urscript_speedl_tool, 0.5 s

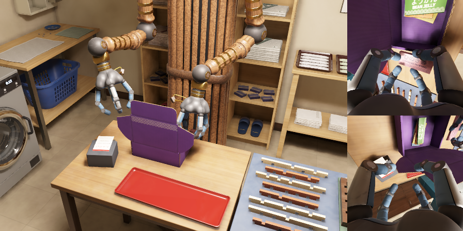R -253 776 1267, 27 91 -30, 27 -37 -89, 75, tips 0 -47 179, 47 0 179, 0 47 179, -47 0 179. L 71 887 1211, -17 92 -36, -44 26 86, 48, tips 0 40 178, 29 0 174, 0 -28 173, -39 -3 178. Base. Camera 1026, 0 54 84, 100 0 0

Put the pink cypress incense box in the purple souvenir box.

speedl(in_tool([-0.014, 0.007, 0.000, 0.00, 0.02, -0.06]), a=5) # right
rq_move(158) # right
set_thumb([0.000, 0.000, 0.000]) # right
set_index([0.000, 0.000, 0.000]) # right
set_middle([0.000, 0.000, 0.000]) # right
set_ring([0.000, 0.000, 0.000]) # right
speedl(in_tool([0.162, 0.149, 0.030, 0.05, -0.01, 0.03]), a=5) # left
rq_move(212) # left
set_thumb([0.000, 0.000, 0.000]) # left
set_index([0.000, 0.000, 0.000]) # left
set_middle([0.000, 0.000, 0.000]) # left
set_ring([0.000, 0.000, 0.000]) # left
set_base([0.000, 0.000, 0.000])
